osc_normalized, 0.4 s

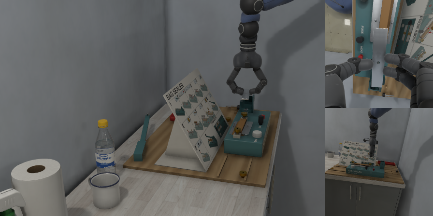R 710 -347 191, 0 -1 -100, 95 32 0, 20, tips 0 -23 158, 15 19 160, -15 19 160. Base. Camera 118 1112 657, 54 -78 -32, -83 -56 -3

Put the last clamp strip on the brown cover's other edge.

[0.025, 0.433, -0.359, 0.003, 0.009, -0.080, 0.94, 0.000, 0.000, 0.000, 0.000, 0.000, 0.000, 0.000, 0.000, 0.000, 0.000, 0.000, 0.000]
